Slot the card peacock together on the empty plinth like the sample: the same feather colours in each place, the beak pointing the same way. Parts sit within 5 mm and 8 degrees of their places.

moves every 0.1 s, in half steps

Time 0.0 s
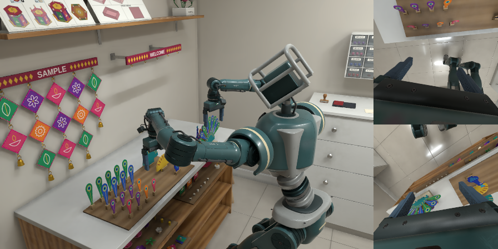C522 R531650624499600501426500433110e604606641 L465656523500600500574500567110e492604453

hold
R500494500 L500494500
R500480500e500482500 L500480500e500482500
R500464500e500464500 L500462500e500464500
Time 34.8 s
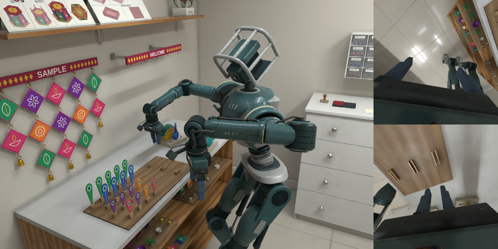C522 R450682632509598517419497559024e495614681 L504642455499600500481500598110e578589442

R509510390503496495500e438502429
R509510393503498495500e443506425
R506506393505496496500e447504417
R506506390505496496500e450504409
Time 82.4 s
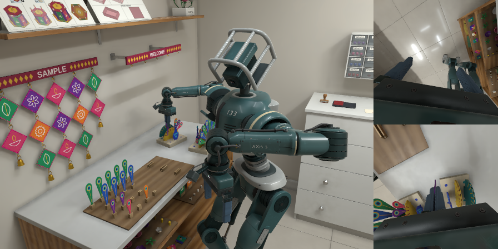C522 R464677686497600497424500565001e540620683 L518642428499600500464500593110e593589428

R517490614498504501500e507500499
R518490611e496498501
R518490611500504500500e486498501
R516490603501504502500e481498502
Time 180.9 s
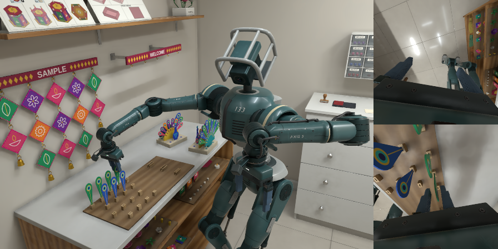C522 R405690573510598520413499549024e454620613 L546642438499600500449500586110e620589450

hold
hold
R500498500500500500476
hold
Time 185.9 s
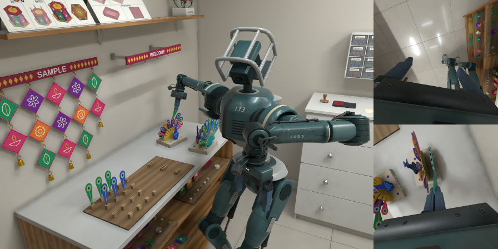C522 R474670741477594476426499568001e531623693 L546642438499600500449500586110e620589450

hold
hold
hold
R499502498
R496504495502502499500
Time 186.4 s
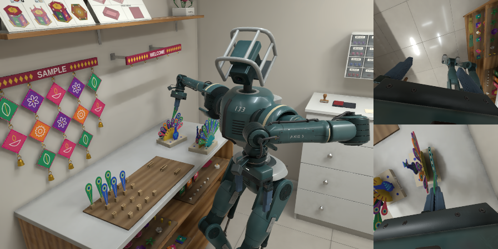C522 R474671741477594476426499568001e530623693 L546642438500600500449500586110e620589450

R495506494
R495508494
R496510495
R496512495
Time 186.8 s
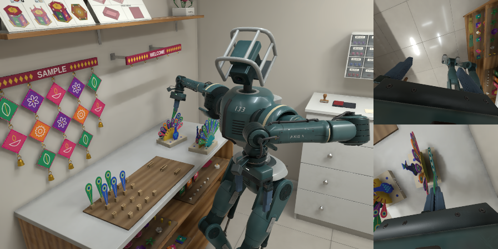C522 R473672740477595477427499568001e531624692 L546642438500600500449500586110e620589450

R496510495
R496510495
R496510495e499514498
R496510495
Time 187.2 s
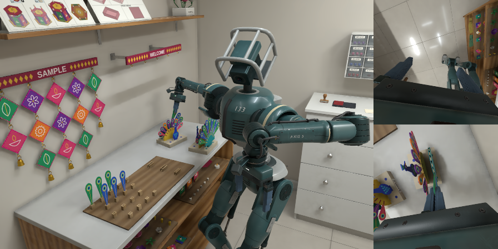C522 R472675739477595477427499568001e532626692 L546642438499600500449500586110e620589450

R495510497
R496510495
R496508495
R497506497
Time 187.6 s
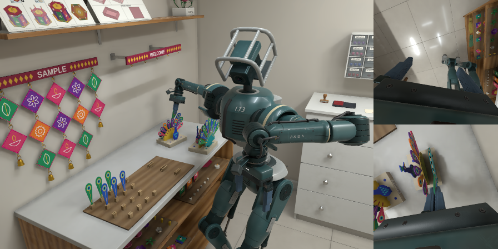C522 R472676738477595477427499568001e532627692 L546642438499600500449500586110e620589450

R496504498500500500523
hold
hold
R500500500
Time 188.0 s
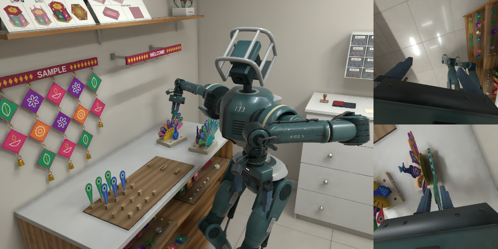C522 R471677738477595477427499568024e532628692 L546642438500600500449500586110e620589450

hold
hold
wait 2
R507480505
R508458507
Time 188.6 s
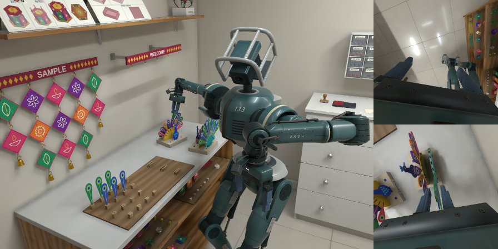C522 R472674738477595477427499568024e532627692 L546642438500600500449500586110e620589450

R493444488502500499500
R473446460503498497500
R456454433505498496500
R451464416505498496500e513502500
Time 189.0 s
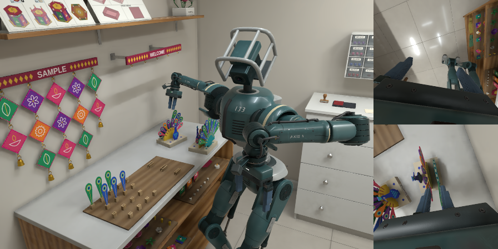C522 R466664729479596479426499568024e534623693 L546642438500600500449500586110e620589450

R452474405503496497500e507510499
R455484403503496497500
R459490397503496497500
R460496396505496496500
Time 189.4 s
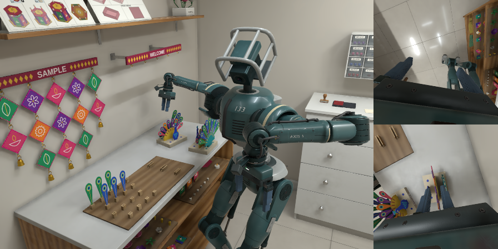C522 R457660711481596481425498566024e536624692 L546642438500600500449500586110e620589450

R462500395e487506500
R465504395502498496500e477506500
R467506395503496497500
R470510396503496497500
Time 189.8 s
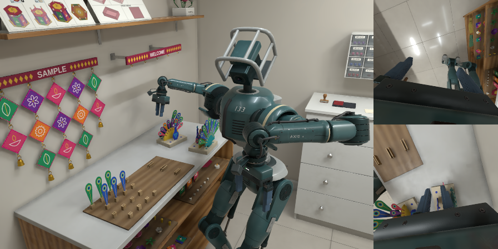C522 R449661686485598484423498564024e532624692 L546642438500600500449500586110e620589450

R470512396503496497500
R470512396503496497500e456492499
R472514394503496497500e449494497
R473516393503498497500e445494495
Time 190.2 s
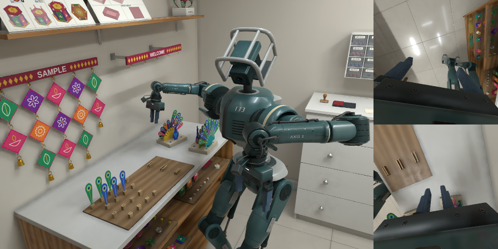C522 R443664664487598487421498562024e524622692 L546642438500600500449500586110e620589450

R473518393503498497500e434486491
R475518395503496497500e428484486
R475518395502496496500e425484483
R475518395503496497500e419484475
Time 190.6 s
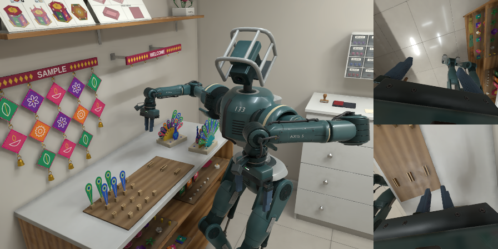C522 R438667644489599489420498560024e509619690 L546642438499600500449500586110e620589450

R475520395503496497500
R475516395503496497500
R473516396503498497500
R473516396505498496500
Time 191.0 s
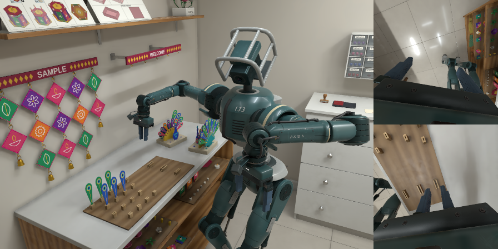C522 R432671619492599492419498558024e490616681 L546642438499600500449500586110e620589450

R472516394505496496500
R473514393505494496500
R472514394505496496500
R473512396505496496500e426488408
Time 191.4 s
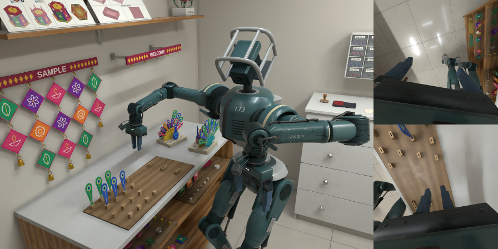C522 R427674597495600496417498556024e472613665 L546642438500600500449500586110e620589450

R472510394505496496500e434490404
R470508396505494496500e442494398
R470506396505494496500e449494392
R469506397506494495500
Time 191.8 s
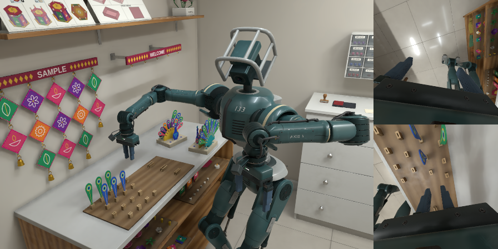C522 R421676575499600500415499552024e459612643 L546642438500600500449500586110e620589450

R470500401507494497500
R472502414508494494500
R481510441505496496500
R489520468502496499500
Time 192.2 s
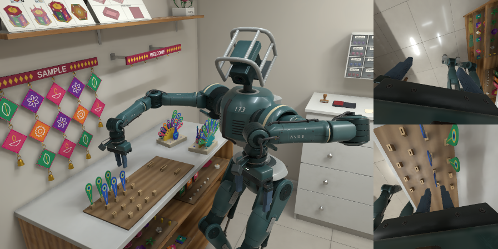C522 R416677559502600505413499549024e454612621 L546642438500600500449500586110e620589450

R494518489
hold
hold
hold
hold
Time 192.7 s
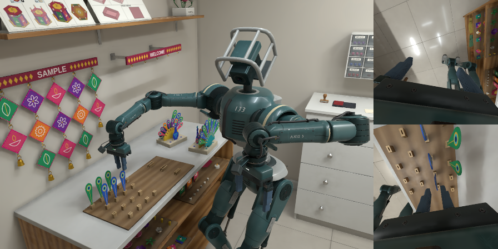C522 R415679558502600505412499548024e454614620 L546642438499600500449500586110e620589450

R500520500
R500538497
R500548500
R499540498
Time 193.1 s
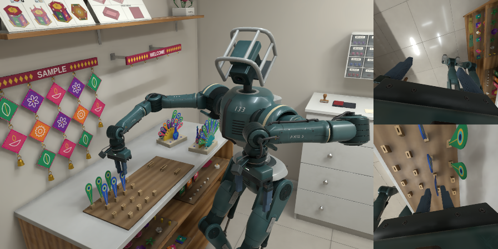C522 R415686558502600505412499548024e453616619 L546642438500600500449500586110e620589450

R500530500
R500518500
R500512500
R500506500
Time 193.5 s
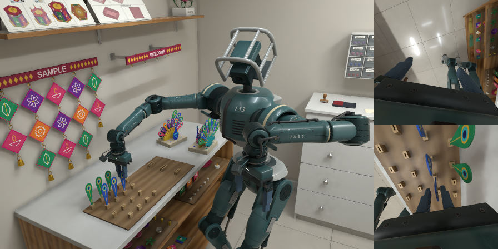C522 R415690558502600505412499548024e454619618 L546642438499600500449500586110e620589450

hold
R500500500500500500476
hold
hold
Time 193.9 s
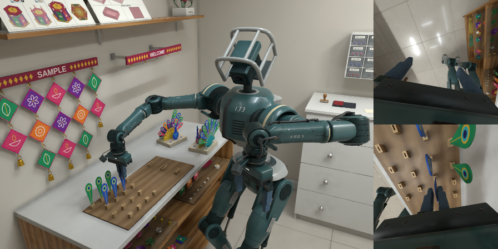C522 R415690558502600505412499548008e454619618 L546642438499600500449500586110e620589450

hold
hold
hold
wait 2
R500474500
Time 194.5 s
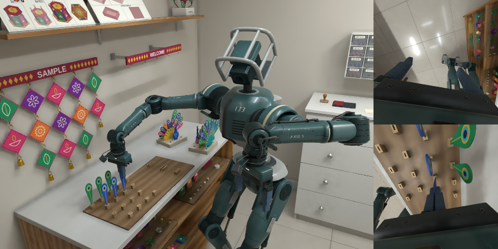C522 R415690558502600505412499548001e454619618 L546642438499600500449500586110e620589450

R500450503
R503438513500502500500
R508448532
R514468566498502501500
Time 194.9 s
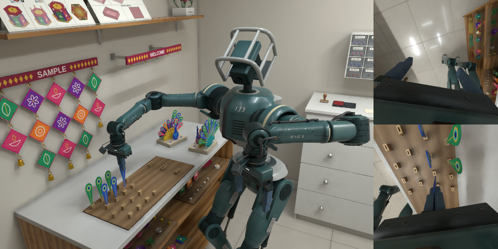C522 R416679561502600505413499549001e454614623 L546642438499600500449500586110e620589450

R521486593497504503500
R523494609495504504500
R523494612495504504500
R524492614495504504500
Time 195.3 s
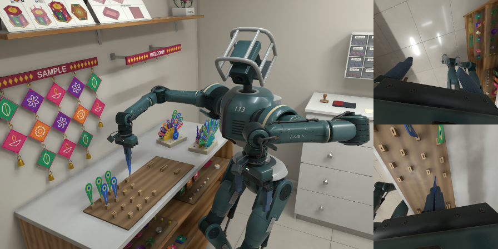C522 R420677582499600502414498551001e460613646 L546642438499600500449500586110e620589450

R523492612497506503500
R522490613497506503500
R523488612495506504500
R523486612495504504500
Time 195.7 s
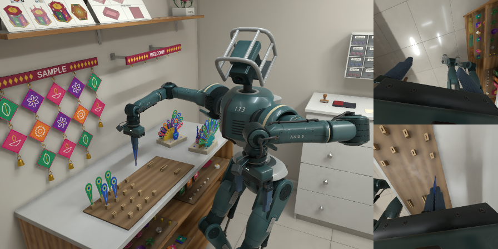C522 R425675606496600498416498555001e473614667 L546642438499600500449500586110e620589450

R520484612495504504500
R519484613494506502500
R520484612494506502500
R520484612495506504500
